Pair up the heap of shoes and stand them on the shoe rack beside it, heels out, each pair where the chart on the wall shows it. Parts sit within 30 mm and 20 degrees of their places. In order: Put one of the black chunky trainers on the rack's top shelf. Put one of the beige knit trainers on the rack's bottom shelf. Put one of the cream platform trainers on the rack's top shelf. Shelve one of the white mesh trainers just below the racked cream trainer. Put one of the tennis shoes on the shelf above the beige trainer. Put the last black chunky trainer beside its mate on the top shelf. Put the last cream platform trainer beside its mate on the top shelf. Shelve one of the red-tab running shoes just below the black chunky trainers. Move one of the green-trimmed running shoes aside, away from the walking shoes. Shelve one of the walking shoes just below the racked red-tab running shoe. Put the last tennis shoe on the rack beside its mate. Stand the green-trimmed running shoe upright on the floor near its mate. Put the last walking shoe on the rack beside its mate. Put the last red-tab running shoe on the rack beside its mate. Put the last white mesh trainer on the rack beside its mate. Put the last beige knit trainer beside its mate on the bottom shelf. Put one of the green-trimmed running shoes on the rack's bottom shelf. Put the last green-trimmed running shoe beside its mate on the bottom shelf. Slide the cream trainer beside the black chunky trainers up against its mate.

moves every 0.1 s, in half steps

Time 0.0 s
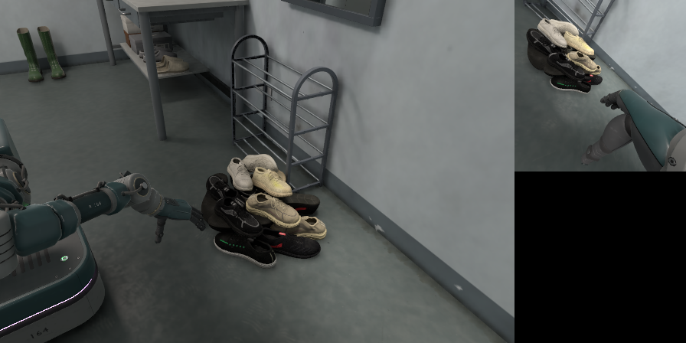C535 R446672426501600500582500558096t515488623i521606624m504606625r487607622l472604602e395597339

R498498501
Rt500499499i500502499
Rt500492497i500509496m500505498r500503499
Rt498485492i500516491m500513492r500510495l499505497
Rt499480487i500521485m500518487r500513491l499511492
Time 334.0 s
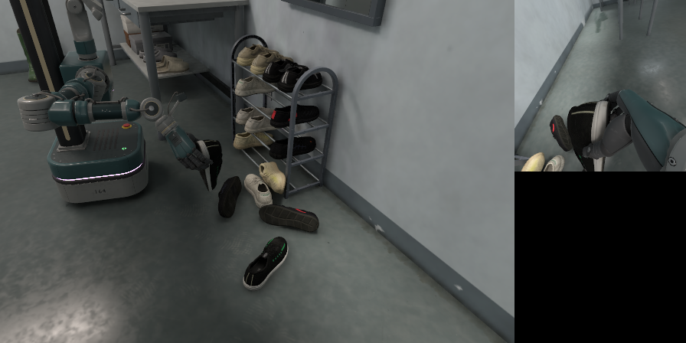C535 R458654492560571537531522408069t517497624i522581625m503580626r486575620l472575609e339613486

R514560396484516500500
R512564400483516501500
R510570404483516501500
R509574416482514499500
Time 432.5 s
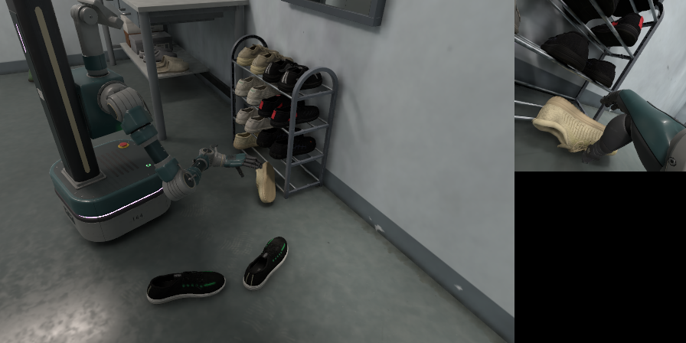C535 R497732592566575508575435493096t515490624i521604625m504604625r487605622l472603603e429696510

R500498500
R502498499
hold
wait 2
R513522497
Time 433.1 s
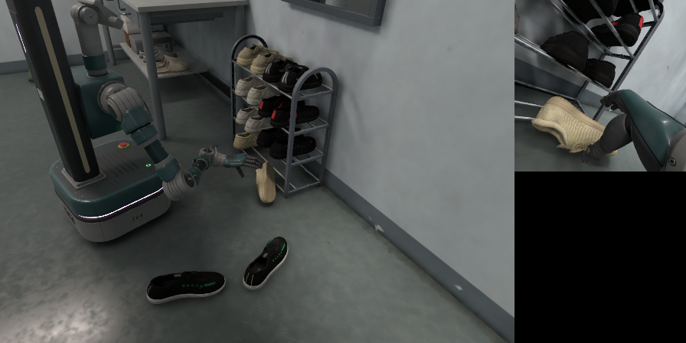C535 R497732591566575508575435493096t515490624i521604625m504604625r487605622l472603603e429696510

R529546495499500498500e504502515
R532550495e505502519
R526538497500500497500e504502517
R522528498
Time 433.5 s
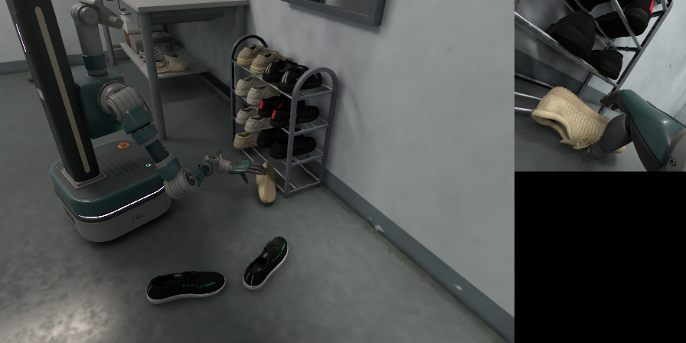C535 R503741590567574507575434493096t515490624i521604625m504604625r487605622l472603603e430696513

R517524499
R516520500
R514518501
R514516501
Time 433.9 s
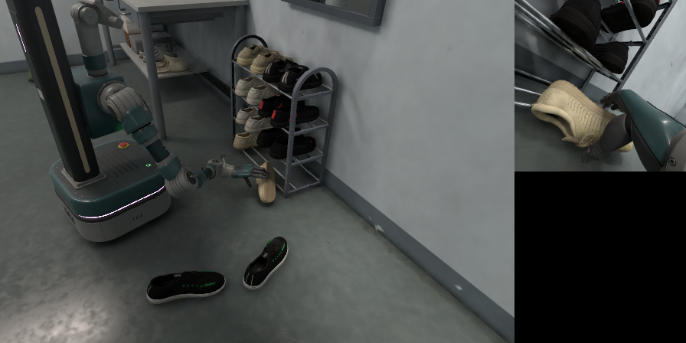C535 R507746590567574507574434493096t515490624i521604625m504604625r487605622l472603603e430697515

R514518501
R517518502
R515516503
R508508501
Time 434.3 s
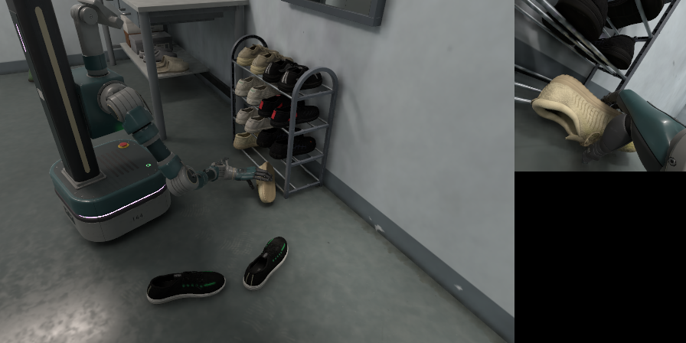C535 R510750591567574507574434493096t515490624i521605624m504604625r487605622l472603603e430697519

hold
Ri500498501
hold
Rt502508501i500499501m500493500r500493500
R502502499498500501500t503519501i500499500m499481500r500484502l501490505
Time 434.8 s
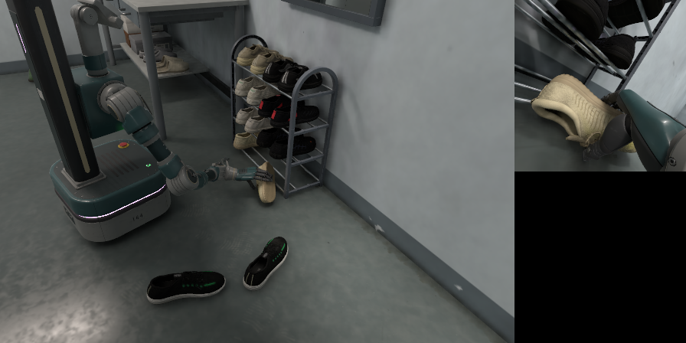C535 R510750591567574507574433493093t516495625i521606624m504600625r487600622l472602603e430697519

Rt504524501m499482500r499481502l497489505
Rt503523499m500485500r500481500l495487506
Rt504536496m500484499r500482499l496485505
Rt504544493m501483498r501482499l497482504
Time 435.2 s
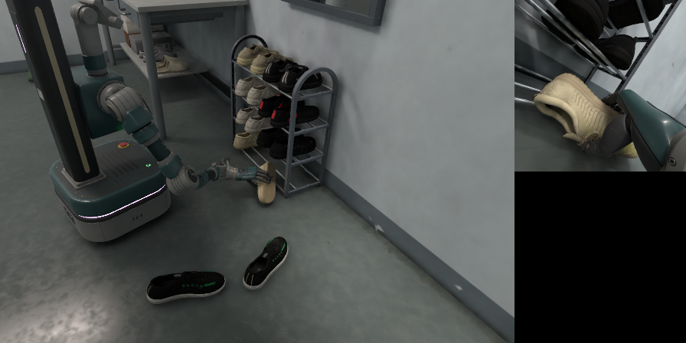C535 R511750590567574506574433494080t522502625i520605624m503590626r486587623l469591609e430697519

Rt501543493r501482498l498482504
Rt498543493i502500500r502482498l500483503
Rt496543493r502483498l502484502
Rl503485502
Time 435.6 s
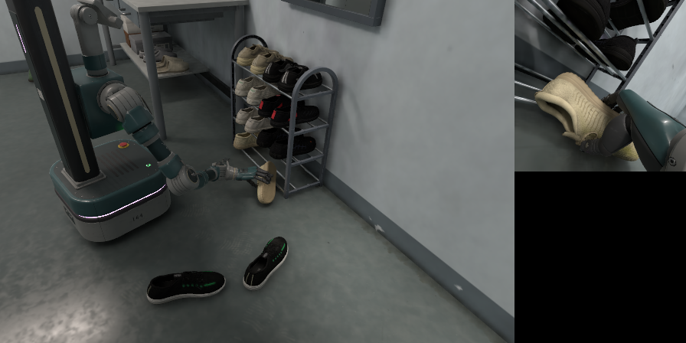C535 R511749590568573505574433495080t524502625i520605624m503589626r486586623l469585610e431697519

hold
hold
R487488497
R477468490
R473450486
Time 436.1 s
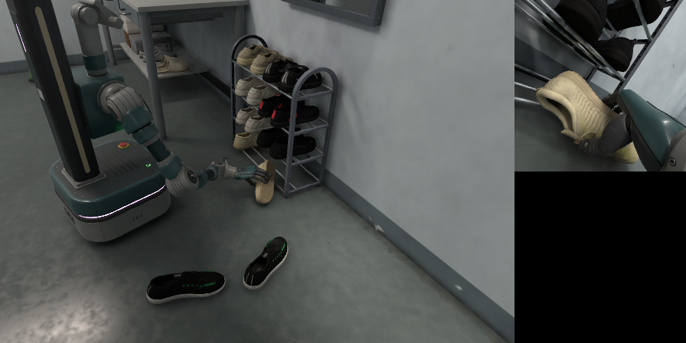C535 R508747589567574506575434495079t528502624i521604625m503587626r486583623l469581611e430697516

R475440482i501500500
R471438480t490544493l503490501e505482455
R467438478l504489501e505480455
R461436475t489544493l505488500e502480455
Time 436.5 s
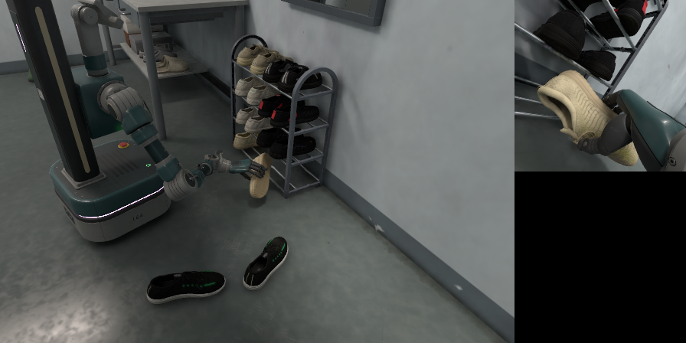C535 R502735586566575507575434494079t530502624i520604625m503587626r486582623l469579611e431693506

R460438473e500482456
R473458483t488545493l505489500e501488473
hold
hold
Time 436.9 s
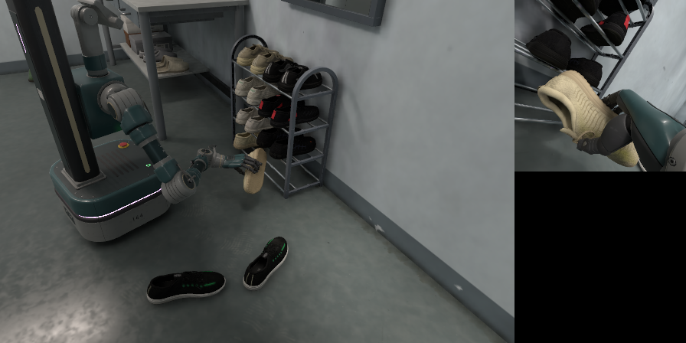C535 R496727582566575507575434494078t530502624i520604625m503586625r486581623l469578611e431691500

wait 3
R500496500
R502496499
hold
hold
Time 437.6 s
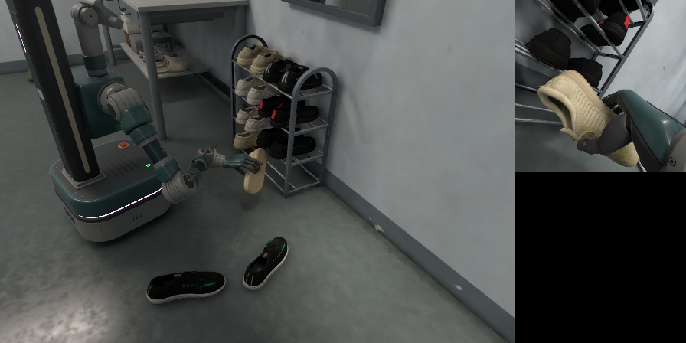C535 R497727582566574507575434494078t530502624i520604625m503586625r486582623l469578611e431691500

hold
R491488502480494511500
R481478505460488524500
R473472511450482530500e536474507
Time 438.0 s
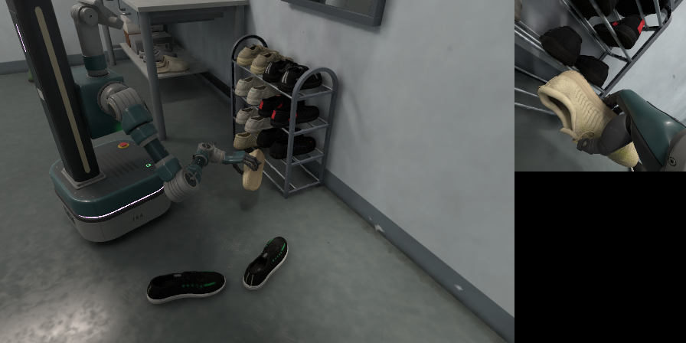C535 R494725582557582496582443509078t530502624i520604625m503586625r486582623l469578611e433689499

R469474520447478530500e538476518
R463476527447474527500e537482529
R461476534449472526500
R457478540450468527500
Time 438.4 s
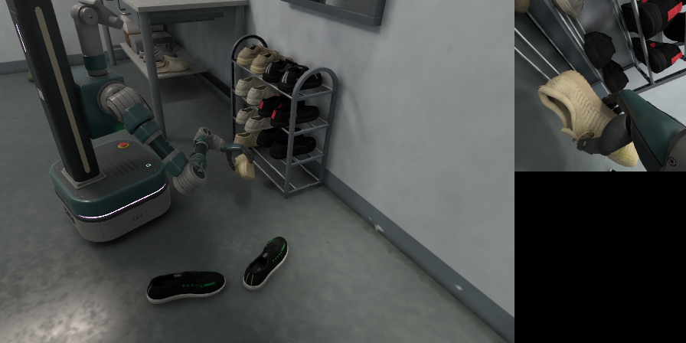C535 R487721586544586476586467538078t530502624i520604625m503586625r486582623l469578611e441685505

R454478542452464526500
R454482545452462523500
R454484548452460521500
R453486551454460519500
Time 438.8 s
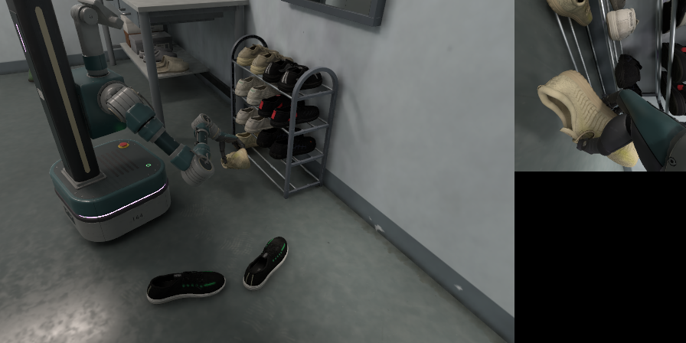C535 R476717596538580455572505569078t530502624i520604625m503586625r486582623l469578611e446685518

R453486551457458520500
R453488551458456518500
R455492549457454517500
R458496550459454516500
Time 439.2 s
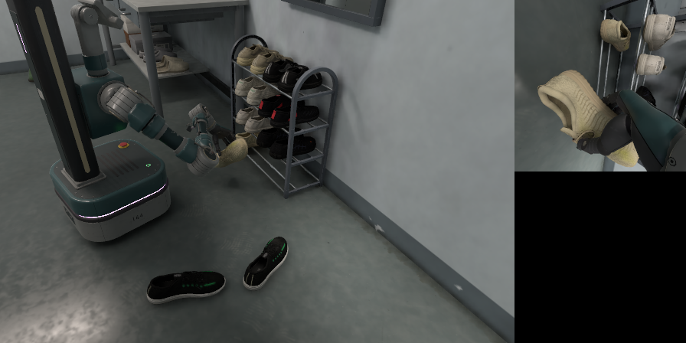C535 R467715606545569444545537581078t530502624i520604625m503586625r486582623l469578611e449684533

R461496550460454514500e510484569
R461500547460452514500
R464502545460452514500
R466506543461450516500
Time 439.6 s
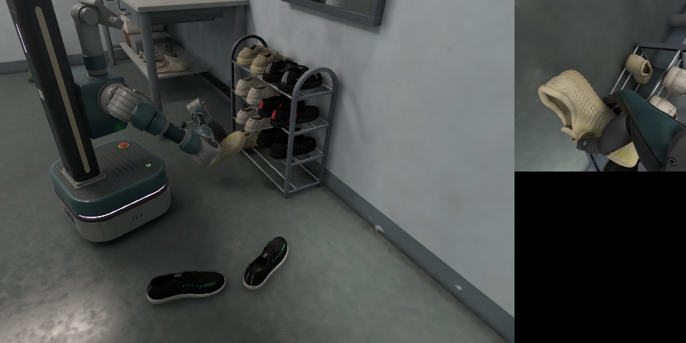C535 R460716616558558443511564576078t531502624i520604625m503586625r486582623l469578611e450680547

R469510541463450515500
R472516538462450513500
R475518536462450513500
R477520532463450512500
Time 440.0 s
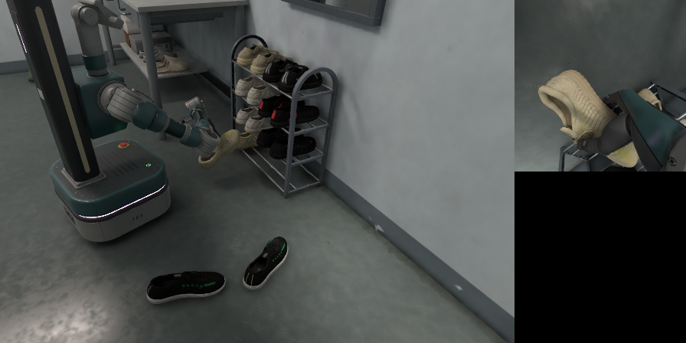C535 R454719624572550451479582553078t531502624i520604625m502587625r486582623l469578611e448678559

R479526528464450513500
R482532522463450515500
R487536519463450515500
R490542510463450515500
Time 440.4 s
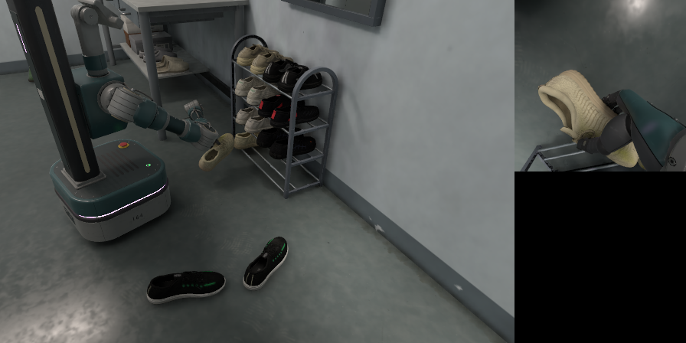C535 R452727629582547467457588517078t531502624i520604625m502587625r486582623l469578611e445676567

R492546506464452513500
R496552501470460511500
R499558498479472509500
R499560498488484504500
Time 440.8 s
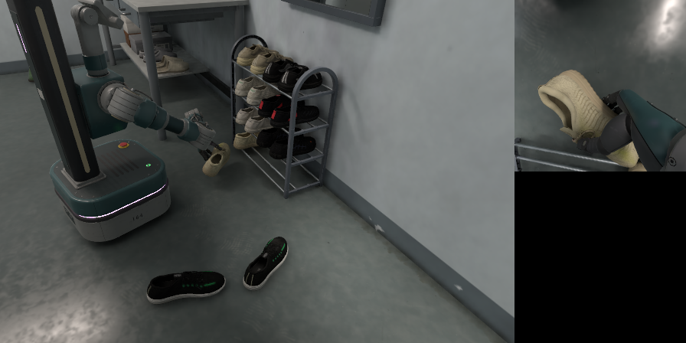C535 R451739630585548479449585488078t531502624i520604625m502587625r486582623l469578611e442677571

R499556498
R497548500
R500538500
R500520500
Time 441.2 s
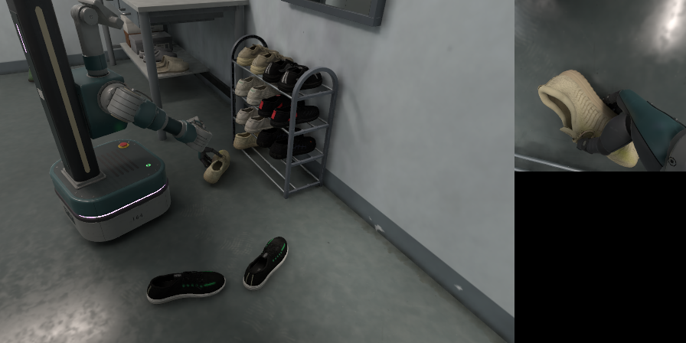C535 R451748630586548480449585487078t531502624i520604625m502587625r486582623l469578611e438680572

hold
hold
hold
Rt493515501i500501500m500499500r500499500l501500500
Rt498483497r500499500
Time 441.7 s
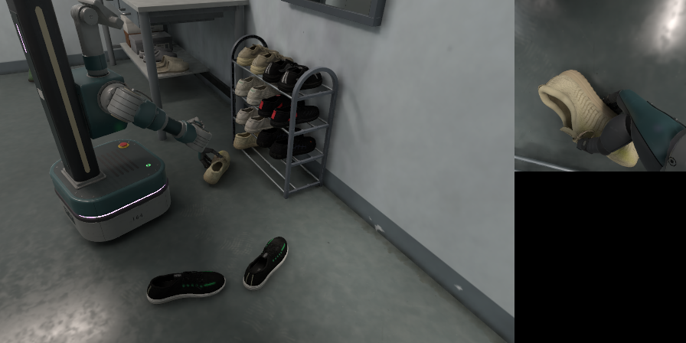C535 R451748630585548480449585487078t529503625i520605624m502588626r485583623l469579611e438680572

Rt497477495m500499500r500499500
Rt499474493i500499500
Rt499479491
R500500500t500490495
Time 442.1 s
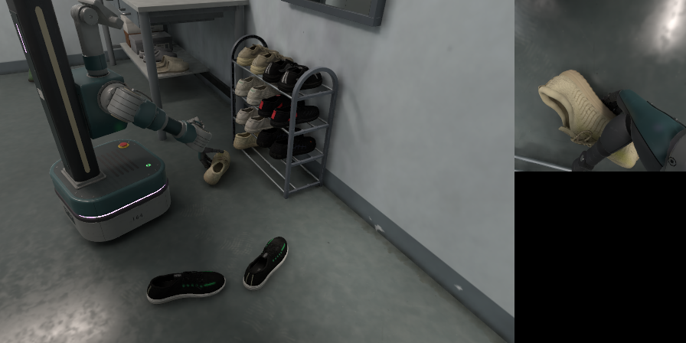C535 R451748630585548480449585487096t527473616i520604624m502587626r486582623l470578611e438680572

Rt500497498
hold
Rt500501501
Rt500502501
Rt500501501
Rt500499500
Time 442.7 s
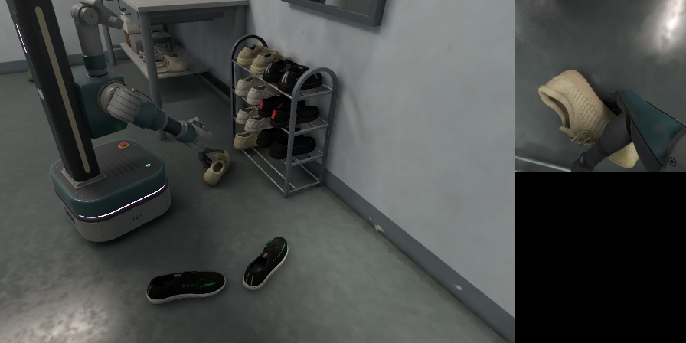C535 R451749630585548480449585487096t527474617i520604624m502587626r486582623l470578611e438680572

R496498501t500499499
R481496505t500497498
R464492509
R452488511
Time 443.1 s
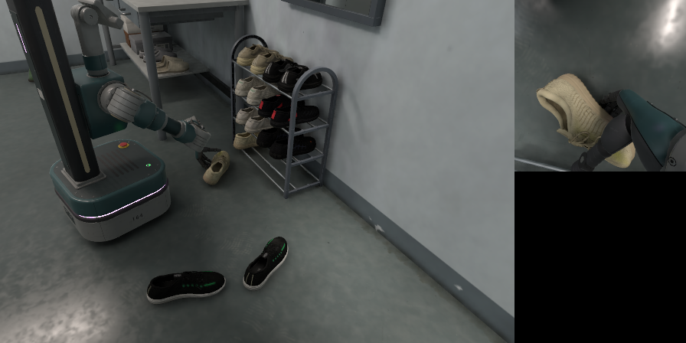C535 R447748631585548480449585487096t527472616i520604624m502587626r486582623l470578611e437681574

R449486510
R443480512t500501500
R440472515501500502500t499501501
R442458527503500507500t497502501
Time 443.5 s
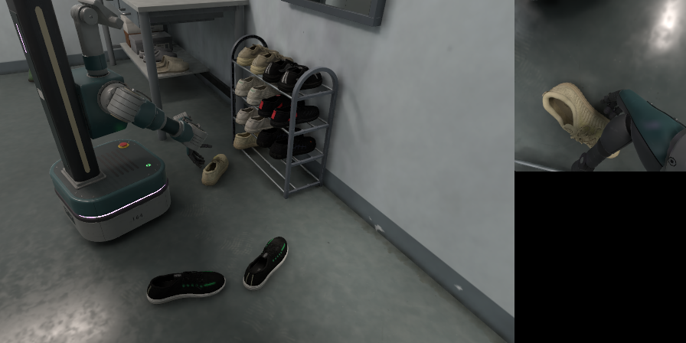C535 R436744634585548480449585487096t527473616i520604624m502587626r486582623l470578611e433682577

R449448536504498517500t496501501
R465446546510496535500t497501501
R484454547517494550500t498501501
R501462527525494557500
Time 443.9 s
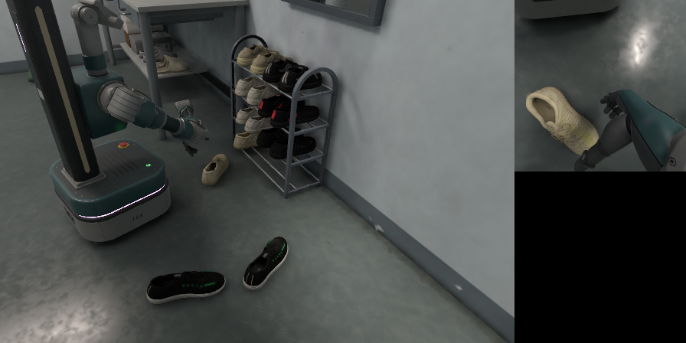C535 R427733644568572489427568493096t523477619i520604624m502586626r486582623l470578611e434679579

R514468499532494556500
R528474465538496554500
R539480437543498550500
R552488412546502545500
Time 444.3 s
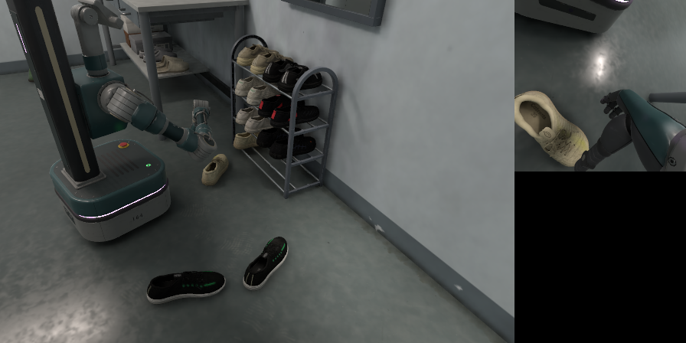C535 R431729639541591512409541504096t523476618i520604624m502586626r486582623l470578611e444683557

R560496393550504539500
R561508378552506533500
R559518373551508525500
R548530371552510520500
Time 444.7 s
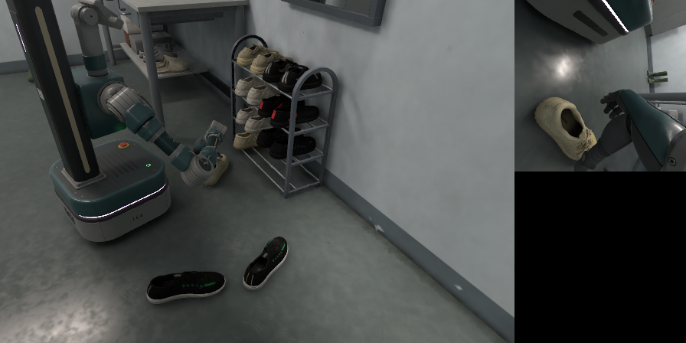C535 R443730613519585548402511519096t523475618i520604624m502586626r486582623l470578611e446683514

R534542377551510513500
R514554396548510505500
R498558422541510500500
R494542454524508498500
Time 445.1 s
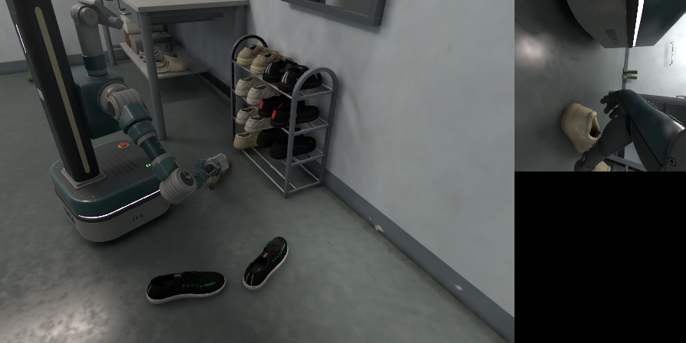C535 R445739595520567572404499527096t523475618i520604624m502586626r486582623l470578611e434679486

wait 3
R499500498
hold
R499500498
R499500498
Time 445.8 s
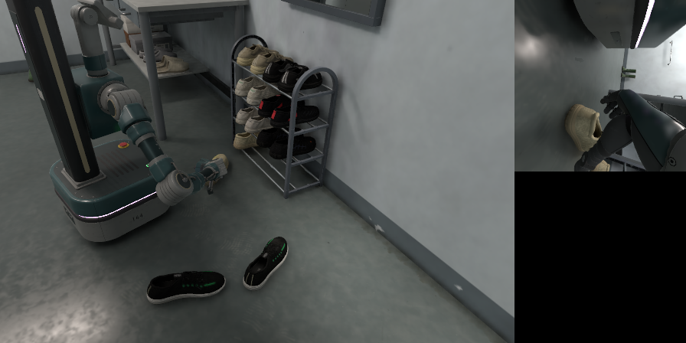C535 R445740594521566572404500528096t523475618i520604624m502586626r486582623l470578611e431679484

hold
R497500500
hold
hold
R496522521509496498500
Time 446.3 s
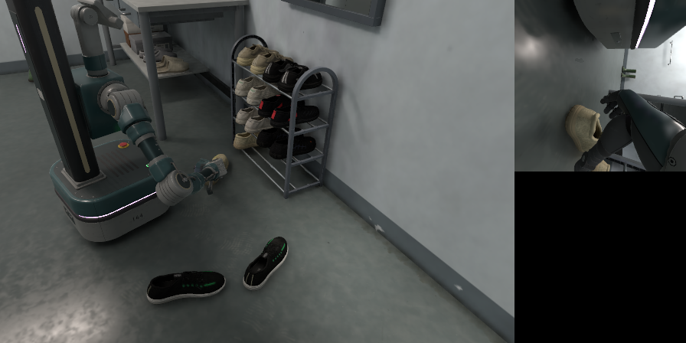C535 R445740594521566572404500528096t523475618i520604624m502586626r486582623l470578611e431679484

R491542540515492496500
R491546546515492496500
R497534538510494497500
R500526528506496498500
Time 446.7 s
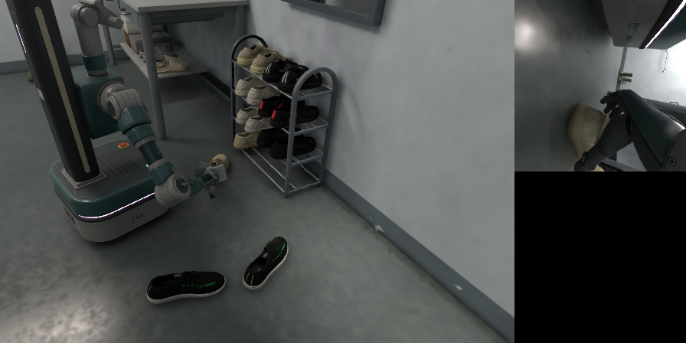C535 R444748602519559579403500523096t523475618i520604624m502586626r486582623l470578611e427690493

R499520524504498499500
R499518521
R502514522e503508523
R504514520
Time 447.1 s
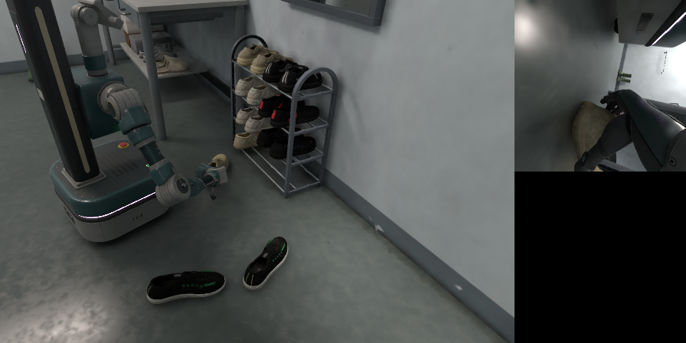C535 R444752607518556581402499522096t523475618i520604624m502586626r486582623l470578611e426693498

R504514520
R501514520
R502512519
R503506513
